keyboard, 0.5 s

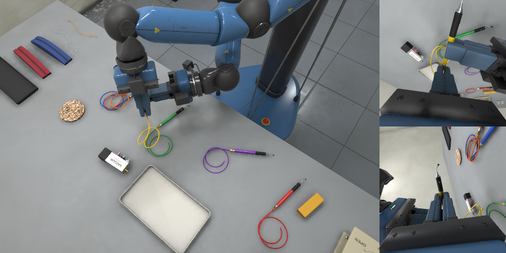R -135 586 415, -98 11 -18, 10 99 2, 9. L -132 570 359, 6 94 -34, 98 0 19, 5. Camera 1518, -2 88 48, 100 3 0

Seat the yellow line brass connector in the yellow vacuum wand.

R> x8 L> d2 s11 k1 q1 x5
